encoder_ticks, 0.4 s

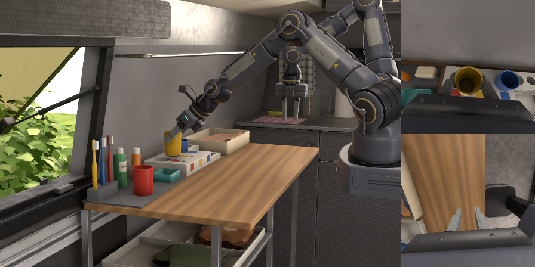R joints 28 16 25 113 -33 56 -74, 392 -284 982, 0 0 -100, -100 0 0, 30. L joints -36 64 -37 76 -3 8 23, 712 64 939, 71 0 -71, -1 -100 0, 56. Torso joints 540. Base. Camera 6 1689 1239, 35 -92 -16, -94 -35 0
2371,2228,2338,3337,1671,2681,1205,30,1639,2780,1624,2917,2012,2137,2314,56,540,0,0,2048

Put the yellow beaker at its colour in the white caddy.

2371,2228,2338,3337,1671,2681,1205,30,1623,2860,1607,2801,2035,2199,2353,52,540,0,0,2048
